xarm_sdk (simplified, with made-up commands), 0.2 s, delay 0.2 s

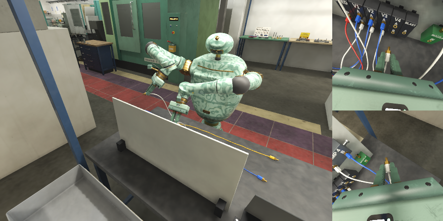R 519 -249 276, 48 -43 -77, -67 -74 0, 15. L 560 -27 157, 64 5 -76, 7 -100 -1, 15. Base. Camera 1182 399 701, -68 -52 -52, -60 80 -1
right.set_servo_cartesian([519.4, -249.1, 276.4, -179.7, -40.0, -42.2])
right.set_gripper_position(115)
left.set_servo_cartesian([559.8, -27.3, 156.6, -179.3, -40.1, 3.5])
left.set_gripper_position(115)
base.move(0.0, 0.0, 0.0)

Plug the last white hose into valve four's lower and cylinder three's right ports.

right.set_servo_cartesian([537.4, -242.6, 275.2, -179.7, -40.0, -37.2])
right.set_gripper_position(0)
left.set_servo_cartesian([619.3, -31.7, 80.4, -179.6, -40.2, 0.2])
left.set_gripper_position(56)
base.move(-0.1, -0.1, 0.0)
